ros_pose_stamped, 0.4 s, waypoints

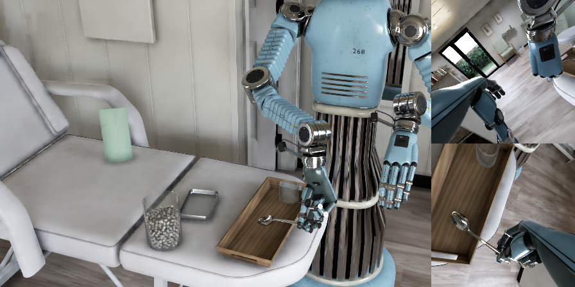R 633 11 108, 86 -23 -46, -35 38 -86, 0, tips 16 79 126, 25 92 127, 7 91 126, -10 64 58, -22 63 51. L 514 211 184, 0 0 -100, -100 0 0, 108, tips 16 -23 126, 25 -155 127, 7 -155 127, -11 -156 122, -28 -156 103. Camera 1861 310 1002, -81 -36 -46, -39 92 -4
right_pose: {position: {x: 0.6335, y: 0.0112, z: 0.1083}, orientation: {x: -0.422, y: 0.742, z: -0.367, w: 0.370}}
right_gripper: {position: 0.0000}
right_thumb: {thumb_x: 0.0161, thumb_y: 0.0790, thumb_z: 0.1257}
right_index: {index_x: 0.0248, index_y: 0.0920, index_z: 0.1273}
right_middle: {middle_x: 0.0070, middle_y: 0.0910, middle_z: 0.1260}
right_ring: {ring_x: -0.0098, ring_y: 0.0640, ring_z: 0.0580}
right_little: {little_x: -0.0222, little_y: 0.0629, little_z: 0.0512}
left_pose: {position: {x: 0.5141, y: 0.2110, z: 0.1837}, orientation: {x: 0.707, y: -0.707, z: 0.000, w: 0.000}}
left_gripper: {position: 0.1080}
left_thumb: {thumb_x: 0.0161, thumb_y: -0.0229, thumb_z: 0.1264}
left_index: {index_x: 0.0249, index_y: -0.1552, index_z: 0.1273}
left_middle: {middle_x: 0.0065, middle_y: -0.1551, middle_z: 0.1273}
left_ring: {ring_x: -0.0114, ring_y: -0.1558, ring_z: 0.1225}
left_little: {little_x: -0.0280, little_y: -0.1557, little_z: 0.1031}

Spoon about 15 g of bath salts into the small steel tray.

right_pose: {position: {x: 0.6604, y: -0.0750, z: 0.2448}, orientation: {x: -0.355, y: 0.754, z: -0.335, w: 0.439}}
right_thumb: {thumb_x: 0.0173, thumb_y: 0.0918, thumb_z: 0.1206}
right_index: {index_x: 0.0228, index_y: 0.0838, index_z: 0.1245}
right_middle: {middle_x: 0.0059, middle_y: 0.0839, middle_z: 0.1233}
right_ring: {ring_x: -0.0101, ring_y: 0.0644, ring_z: 0.0577}
right_little: {little_x: -0.0212, little_y: 0.0620, little_z: 0.0514}
left_pose: {position: {x: 0.5140, y: 0.2107, z: 0.1840}, orientation: {x: 0.707, y: -0.707, z: 0.000, w: 0.000}}
